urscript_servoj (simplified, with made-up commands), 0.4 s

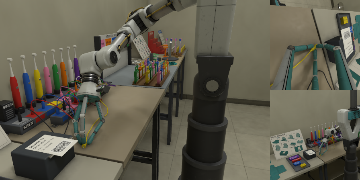R joints 69 33 -108 115 75 -36 35, 385 110 15, -16 59 -79, 73 61 31, 11, tips 0 -12 199, 9 5 198, -11 7 199. Torso joints 433. Base. Camera 45 644 391, 28 -91 -31, -96 -29 -1
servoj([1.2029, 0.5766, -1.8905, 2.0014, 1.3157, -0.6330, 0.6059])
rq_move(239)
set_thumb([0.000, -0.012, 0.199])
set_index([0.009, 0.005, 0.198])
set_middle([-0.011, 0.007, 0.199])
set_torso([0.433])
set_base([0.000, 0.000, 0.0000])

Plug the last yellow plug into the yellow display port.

servoj([1.2017, 0.5768, -1.8911, 2.0000, 1.3149, -0.6324, 0.6053])
rq_move(255)
set_thumb([0.000, -0.008, 0.198])
set_index([0.004, 0.003, 0.197])
set_middle([-0.004, 0.003, 0.197])
set_base([0.000, 0.000, 0.0001])
